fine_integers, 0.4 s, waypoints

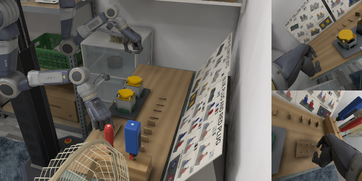R 437 -196 43, 0 1 -100, 87 -50 0, 8, tips 18 30 107, 18 64 108, 7 43 74, -10 40 66, -21 39 59. L 400 260 163, 0 0 -100, -100 0 0, 6, tips 18 -32 107, 18 -62 108, 6 -44 74, -10 -40 66, -22 -39 59. Base. Camera 817 -887 743, -28 78 -55, 95 33 -1
43663,-19571,4259,-27130,-15743,-104,802,1752,3031,10663,1780,6354,10789,660,4313,7381,-958,4006,6577,-2148,3913,5905,39965,26047,16254,22224,-22151,-3,643,1765,-3165,10668,1798,-6233,10789,619,-4384,7395,-994,-4044,6624,-2171,-3937,5912,0,0,0

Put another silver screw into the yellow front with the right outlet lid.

43743,-19565,2476,-27219,-15685,-10,856,1750,2963,10667,1779,6335,10783,659,4314,7391,-962,4050,6568,-2130,3915,5910,39947,26054,16258,22226,-22151,-6,713,1759,-3172,10675,1796,-6216,10777,615,-4396,7419,-995,-4047,6639,-2167,-3942,5874,1,10,2
